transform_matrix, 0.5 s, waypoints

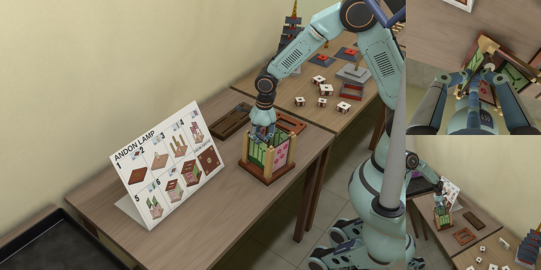R 382 170 167, 0 4 -100, -16 -99 -4, 0, tips 0 -10 146, 6 4 145, -4 4 146. Base. Camera -212 1126 1104, 52 -57 -63, -75 -66 -2
matrix: 0.988 -0.156 0.004 0.382 -0.156 -0.987 0.036 0.170 -0.002 -0.036 -0.999 0.167; gripper: 0.000; thumb: 0.000 -0.010 0.146; index: 0.006 0.004 0.145; middle: -0.004 0.004 0.146
base: 0.000 0.000 0.000

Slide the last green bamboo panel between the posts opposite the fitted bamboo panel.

matrix: 0.988 -0.156 0.008 0.381 -0.156 -0.987 0.037 0.170 0.002 -0.038 -0.999 0.150; thumb: 0.000 -0.006 0.144; index: 0.001 0.001 0.142; middle: 0.000 0.001 0.143
